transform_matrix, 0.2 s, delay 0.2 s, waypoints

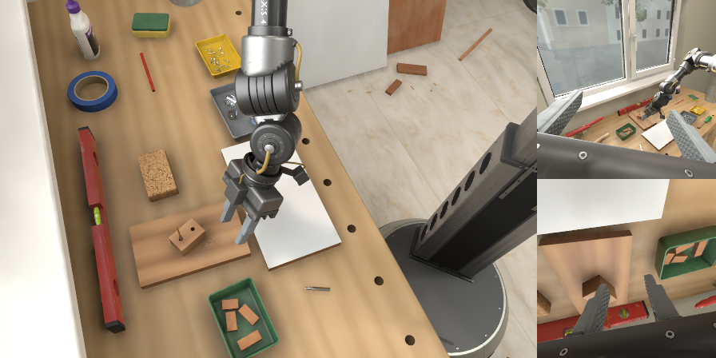R 377 -574 977, 48 -16 -86, 55 82 15, 46. L 382 25 1453, 18 -98 -7, -95 -16 -27, 110. Camera 656 -409 1710, -47 -17 -86, -40 92 3
right matrix: -0.688 0.546 0.478 0.377 0.544 0.824 -0.158 -0.574 -0.480 0.151 -0.864 0.977; gripper: 0.046
left matrix: -0.257 -0.949 0.184 0.382 -0.117 -0.159 -0.980 0.025 0.959 -0.273 -0.070 1.453; gripper: 0.110

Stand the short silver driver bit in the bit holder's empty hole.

right matrix: -0.625 0.771 0.122 0.377 0.780 0.614 0.121 -0.495 0.018 0.170 -0.985 0.965; gripper: 0.040
left matrix: -0.257 -0.949 0.184 0.382 -0.118 -0.158 -0.980 0.025 0.959 -0.274 -0.071 1.453
